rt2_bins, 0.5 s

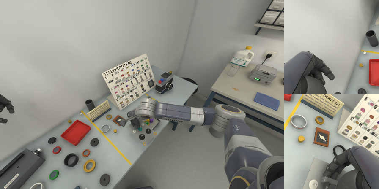R 451 -11 116, -16 -8 -98, 88 44 -17, 7, tips 16 35 124, 25 55 125, 7 58 124, -10 43 56, -22 42 51. L 423 479 332, 0 0 -100, -100 -6 0, 15, tips 15 -25 124, 15 -68 125, 6 -43 74, -10 -40 66, -21 -39 60. Base. Camera 114 -7 700, 70 -8 -71, -11 -99 0

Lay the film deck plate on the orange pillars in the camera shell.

0 150 104 126 129 127 34 255 128 128 128 128 128 128 128 128 128 128 128 128 128 128 128 128 128 128 128 128 128 214 128 128 128 128 128 128 128 128 128 128 128 128 128 128 128 128 128 128
